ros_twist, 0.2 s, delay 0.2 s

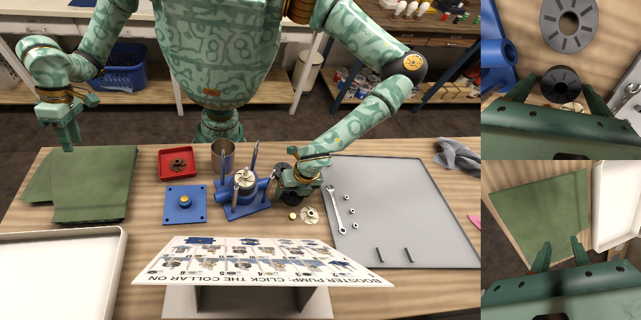R 445 -315 172, 34 -2 -94, 91 25 33, 38. L 403 322 18, -1 0 -100, -24 97 0, 92. Base. Camera 770 148 660, -59 -2 -81, -14 99 8

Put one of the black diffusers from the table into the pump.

right_twist: {linear: {x: 0.000, y: 0.000, z: 0.000}, angular: {x: 0.00, y: 0.00, z: 0.00}}
right_gripper: {position: 0.038}
left_twist: {linear: {x: -0.004, y: -0.002, z: -0.004}, angular: {x: 0.00, y: 0.00, z: 0.00}}
left_gripper: {position: 0.052}
cmd_vel: {linear: {x: 0.000, y: 0.000}, angular: {z: 0.00}}
